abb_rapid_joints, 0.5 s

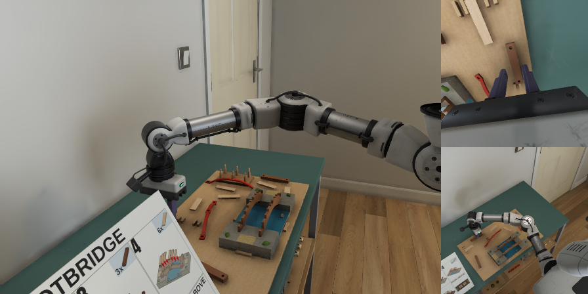R joints 23 99 -99 71 -78 85 -42, 852 126 54, -1 0 -100, 100 -3 -1, 30. Torso joints 570. Base. Camera 416 765 529, 37 -86 -35, -92 -39 -3
MoveAbsJ [23.4,99.3,-98.8,71.0,-78.0,85.3,-42.0], vmax, fine, tool0;
g_MoveTo 30.4;
Set_torso [569.7];
Set_base [0.0,0.0,0.0];

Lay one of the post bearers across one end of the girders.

MoveAbsJ [23.3,98.8,-99.1,70.9,-78.5,84.6,-41.9], vmax, fine, tool0;
